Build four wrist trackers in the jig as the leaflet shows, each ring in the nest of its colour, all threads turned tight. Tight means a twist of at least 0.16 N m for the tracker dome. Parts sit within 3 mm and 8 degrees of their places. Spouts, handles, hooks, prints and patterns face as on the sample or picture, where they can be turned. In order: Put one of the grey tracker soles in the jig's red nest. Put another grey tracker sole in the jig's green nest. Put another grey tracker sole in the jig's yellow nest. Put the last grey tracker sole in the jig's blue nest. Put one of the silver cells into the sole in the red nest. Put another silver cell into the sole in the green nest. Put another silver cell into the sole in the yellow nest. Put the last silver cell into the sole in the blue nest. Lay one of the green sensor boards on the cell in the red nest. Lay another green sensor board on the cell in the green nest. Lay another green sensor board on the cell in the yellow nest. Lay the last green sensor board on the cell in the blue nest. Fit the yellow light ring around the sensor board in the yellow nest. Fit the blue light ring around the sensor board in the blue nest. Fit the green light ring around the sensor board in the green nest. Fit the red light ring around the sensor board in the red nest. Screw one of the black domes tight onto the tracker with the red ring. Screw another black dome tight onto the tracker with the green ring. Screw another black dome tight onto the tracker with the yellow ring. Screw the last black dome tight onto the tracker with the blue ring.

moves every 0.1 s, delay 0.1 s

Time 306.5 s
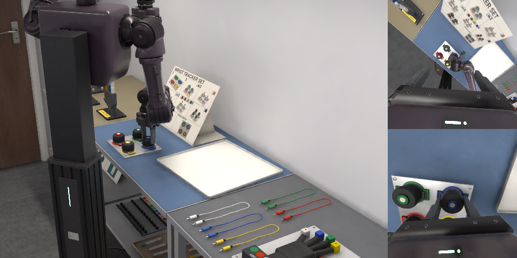C524 R451746773501600500556499417053e469680694 L450633794500600500594500467110e377541762

R499500499501551500500
R500500500501552500500
R500500500500551500500
R500500500500551500500
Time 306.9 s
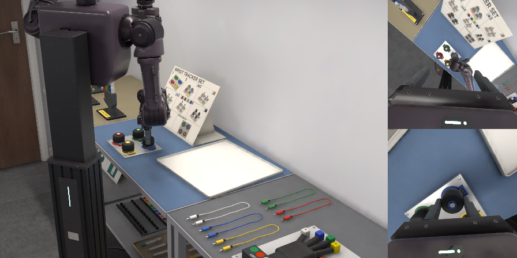C524 R451747773501600500491500400053e466681690 L450632794500600500594500466110e377541762

R499500500501551500500
R499500500501551500500
R499500500500551500500
R500500500500550500500
